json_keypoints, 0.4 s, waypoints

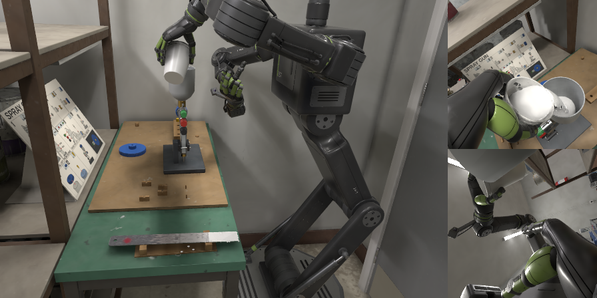R 246 -76 346, -21 31 93, 63 77 -12, 96, tips 15 -12 123, 23 105 124, 6 107 125, -10 40 66, -21 39 59. L 433 -51 376, -7 -23 -97, -97 25 1, 67, tips 15 -9 124, 20 -92 126, 4 -91 125, -12 -90 122, -27 -86 109. Base. Camera 477 998 534, -17 -90 -40, -98 17 4
{"right": {"points": [270.2, -113.1, 234.6, 209.2, -120.6, 352.9, 282.0, -31.4, 339.2], "thumb": [15.3, -11.9, 123.1], "index": [23.4, 105.5, 124.4], "middle": [6.0, 106.7, 125.4], "ring": [-9.7, 40.0, 66.1], "little": [-21.0, 39.2, 59.4]}, "left": {"points": [441.5, -23.6, 492.2, 390.6, -40.1, 376.4, 474.8, -62.0, 375.1], "thumb": [15.0, -9.2, 124.5], "index": [20.4, -91.6, 125.7], "middle": [3.6, -90.8, 124.9], "ring": [-12.5, -89.8, 121.7], "little": [-27.3, -86.1, 109.4]}, "base": [0.0, 0.0, 0.000]}

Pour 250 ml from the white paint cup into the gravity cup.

{"right": {"points": [270.7, -113.3, 234.8, 209.1, -120.4, 352.8, 282.1, -31.2, 339.3], "thumb": [16.0, -12.1, 122.5], "index": [23.6, 104.7, 124.3], "middle": [5.2, 107.4, 125.3], "ring": [-9.8, 40.1, 66.2], "little": [-21.6, 39.1, 59.5]}, "left": {"points": [437.5, -36.4, 497.1, 395.6, -43.8, 379.1, 466.6, -62.2, 377.8], "thumb": [16.8, -43.5, 117.3], "index": [20.0, -76.4, 126.2], "middle": [4.1, -76.9, 123.8], "ring": [-12.2, -86.7, 121.8]}, "base": [0.0, 0.5, 0.001]}
